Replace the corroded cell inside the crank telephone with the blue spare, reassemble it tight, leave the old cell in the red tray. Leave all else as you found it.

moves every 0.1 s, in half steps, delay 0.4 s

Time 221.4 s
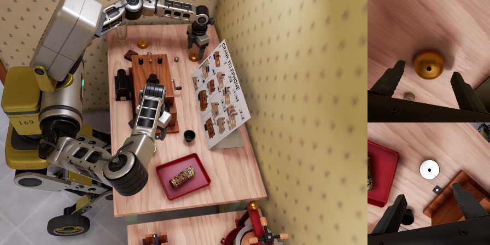C557 R497751398500600501413499550075e484685327 L540776527500600500554500416075e469713521

L500528500
L500520500e499502498
L500512500
hold
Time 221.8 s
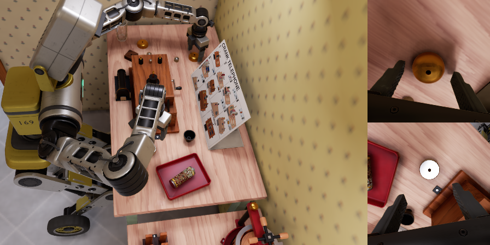C557 R497751398500600501413499550075e484685327 L540780527500600500554500416075e469715520

hold
L500502500500500500460
L500502500500500500460
L500502500500500500460
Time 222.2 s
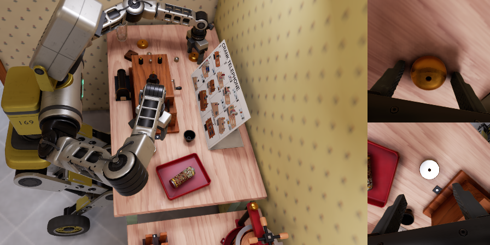C557 R497751398500600501413499550075e484685327 L540783527500600500554500416075e469716520

L500502500500500500490
L500502500500500500490
L500502500500500500490
hold
hold
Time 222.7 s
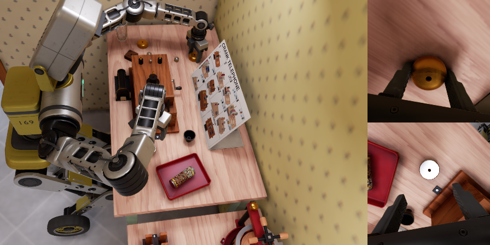C557 R497751398500600501413499550075e484685327 L540783527500600500554500416054e469716520

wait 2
L500476500500498500500
L497448499500496500500
L488418489500492500500
L478408478500488500500
L460414462500488500500e458444526
L445428448500486500500e449448531
L434440439500486500500e447458532
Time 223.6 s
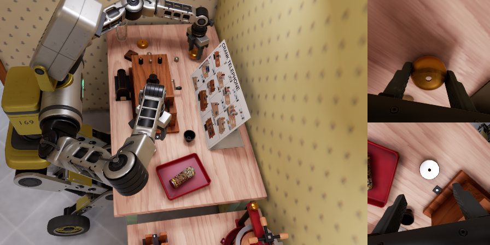C557 R497751398500600501413499550075e484685327 L539773526500600500556500417054e467711522

L430446434498486501500e450466527
L428450433498486501500e454470521
L427452431499486503500
L427454429499486503500
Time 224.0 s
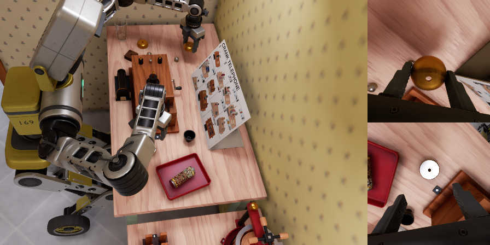C557 R497751398500600501413499550075e484685327 L528757515501600501564500423054e457700528

L427458429498486501500
L430466434498486501500
L439478442499488503500e481480500
L460498460501492502500
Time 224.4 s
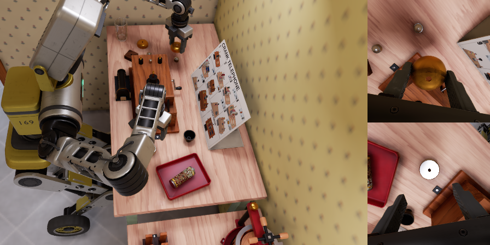C557 R497751398500600501413499550075e484685327 L513746501500600500572500431054e448694532

L481516479500496500500
L493516492498498501500
hold
hold
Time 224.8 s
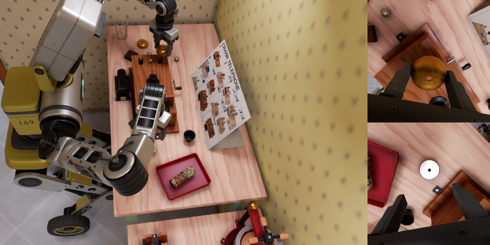C557 R497751397500600501413499550075e484685327 L500742489500600501578500437054e443691533

hold
L500510500
L499522498
L500530500
L500532500
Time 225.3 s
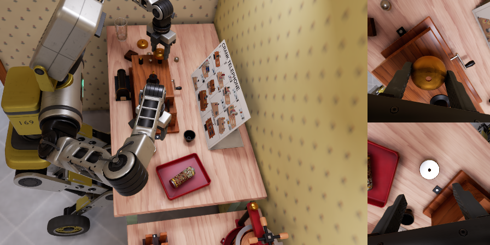C557 R497751398500600501413499550075e484685327 L499744488500600500578500438054e443692533

L500530500
L500524500500502500500
L500516500500516500500
L500510500500530500500
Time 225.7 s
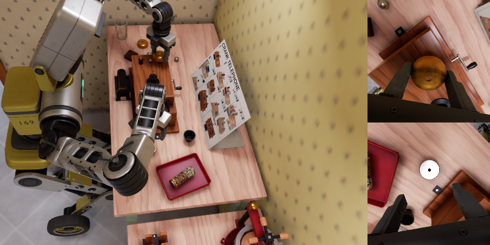C557 R497751398500600501413499550075e484685327 L499749488500600500578500438054e444694534

L500506500500538500500
L500506500500538500500e500500500
L500508500500534500500
L500508500500526500500
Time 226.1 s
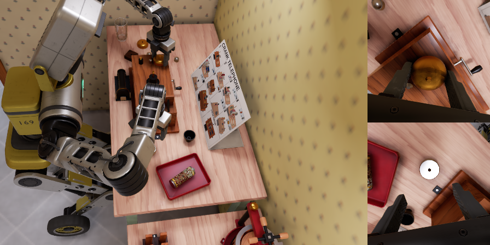C557 R497751398500600501413499550075e484685327 L499753488500600500573500432054e444696534

L500508500499516503500
hold
hold
L500504500
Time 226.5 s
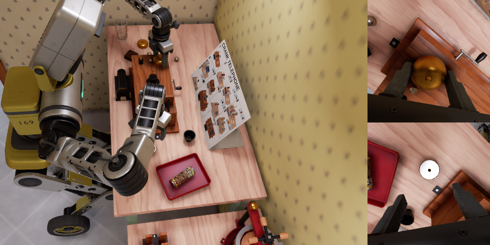C557 R497751397500600501413499550075e484685327 L499753488501600500553500415054e444696534

L500502500
L499502503
L497502503
L499502498
L503500495
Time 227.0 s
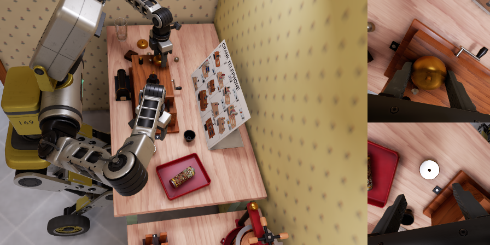C557 R497751398500600501413499550075e484685327 L499753488500600500549500413054e444696534

L499498498
L497498503
L499500503
L499502498
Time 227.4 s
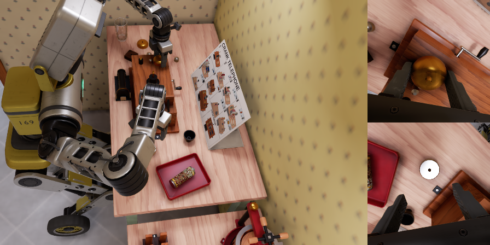C557 R497751398500600500413499550075e484685327 L499754488500600500549500413054e445696534

hold
L499502498
hold
hold
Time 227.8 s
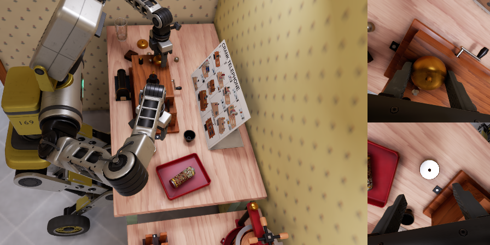C557 R497751398500600501413499550075e484685327 L499754488500600500549500413054e444696534

L500502500500500500518
hold
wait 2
L500486500
L500464500
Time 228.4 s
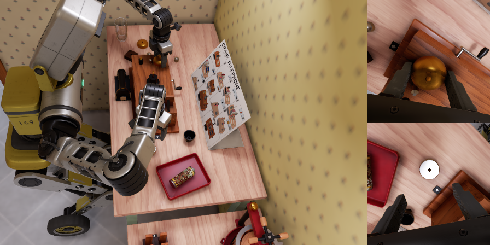C557 R497751398500600501413499550075e484685327 L499754488500600500549500413072e444696534

L497452505500500500504
L493456517500502500500
L485470538500506500500
L475486565500508500500e452514526
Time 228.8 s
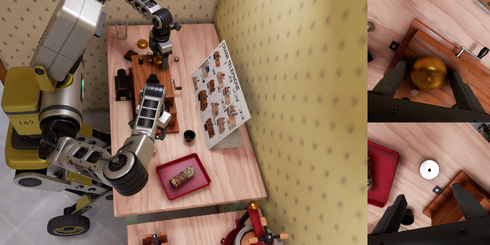C557 R497751398500600501413499550075e484685327 L499752488500600500549500413072e444696534

L467502586500510500500
L462512596500510500500
L461520599500510500500
L461524599502512499500
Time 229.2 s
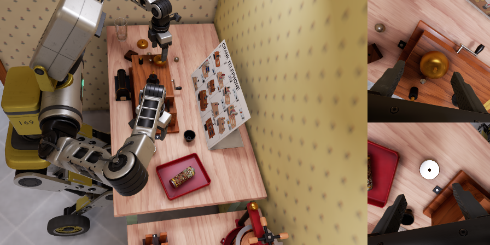C557 R497751397500600501413499550075e484685327 L497744493500600500547500412076e437696537

L462532596503512501500
L465540593503510501500
L468550584500510500500
L471560572500510500500
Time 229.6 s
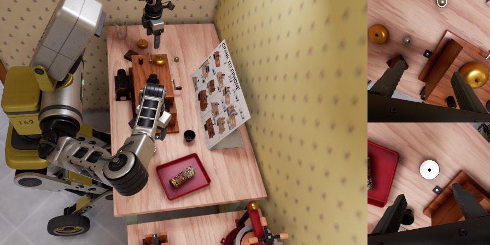C557 R497751398500600501413499550075e484685327 L489747514501600499540499408076e422707544

L477570558503510501500
L484578543502510499500
L490576528500508500500
L494562514500506500500
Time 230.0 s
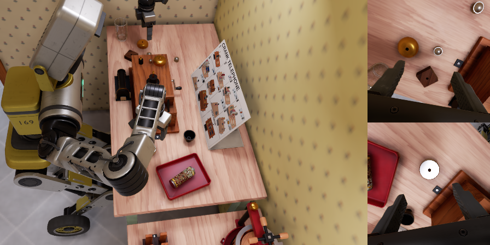C557 R497751398500600501413499550075e484685327 L481756533500600499532499405076e410718546

L499538504
L500516500
hold
hold
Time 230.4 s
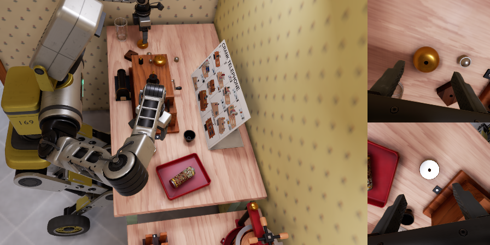C557 R497751398500600501413499550075e484685327 L478772542500600499526499403076e406722546

hold
L498512501
L497526499
L497532499
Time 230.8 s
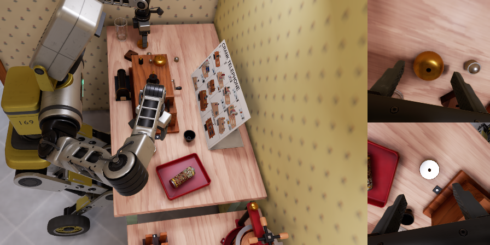C557 R497751398500600501413499550075e484685327 L478776542500600500525500403076e406722546

L500528500
L500520500
L500510500
hold
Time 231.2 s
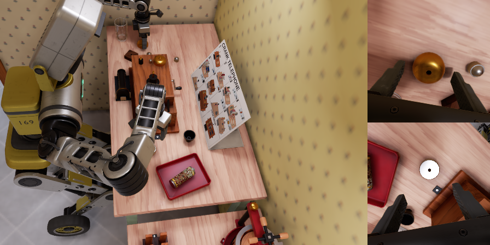C557 R497751398500600501413499550075e484685327 L477780542500600500525500403076e405723546

L500502500500502500500
L500502500500502500460
L500502500500500500460
L500504500500500500460
L500504500500500500490
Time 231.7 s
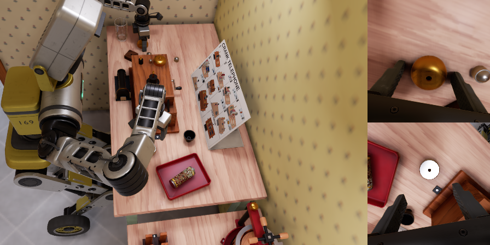C557 R497751397500600501413499550075e484685327 L477783542500600500525500403076e405723546

L500504500500500500490
L500504500500500500490
hold
hold
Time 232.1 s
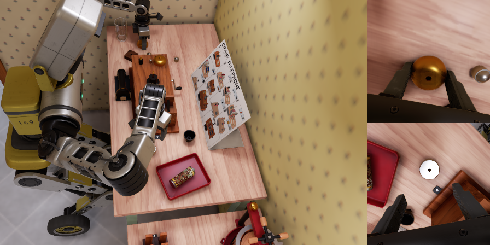C557 R497751397500600501413499550075e484685327 L477783542500600500524500403054e405723546

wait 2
L500476500500498500500
L499448498500494500500
L501420483500484500500
L502408468500476500500
L503414444500474500500
L503428423498474501500
L504440408498474501500
